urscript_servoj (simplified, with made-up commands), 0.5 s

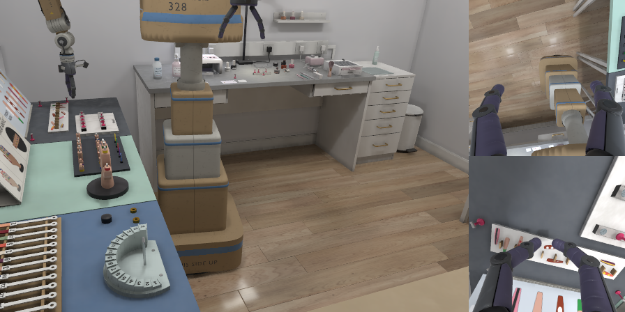R joints 8 98 -115 113 18 -15 58, -47 -528 845, 0 0 -100, 92 40 0, 15, tips 0 -16 146, 0 15 147. L joints 125 12 -104 91 -83 33 -103, 386 136 1187, 0 0 -100, 0 -100 0, 126, tips 0 75 146, 0 -74 147. Torso joints 615. Base. Camera 1802 -174 1412, -88 19 -43, 19 98 5
right: servoj([0.1381, 1.7023, -2.0137, 1.9747, 0.3147, -0.2549, 1.0210])
right: rq_move(225)
right: set_thumb([0.000, -0.016, 0.146])
right: set_index([0.000, 0.015, 0.147])
left: servoj([2.1744, 0.2056, -1.8212, 1.5853, -1.4479, 0.5841, -1.8003])
left: rq_move(0)
left: set_thumb([0.000, 0.075, 0.146])
left: set_index([0.000, -0.074, 0.147])
set_torso([0.615])
set_base([0.000, 0.000, 0.0000])

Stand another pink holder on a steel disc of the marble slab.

right: servoj([-0.3183, 1.3568, -2.1534, 1.4165, 0.8964, -0.1109, 1.0137])
right: set_thumb([0.000, -0.016, 0.147])
left: servoj([2.1782, 0.2053, -1.8221, 1.5818, -1.4505, 0.5879, -1.8048])
set_torso([0.613])
set_base([0.000, 0.000, 0.0001])
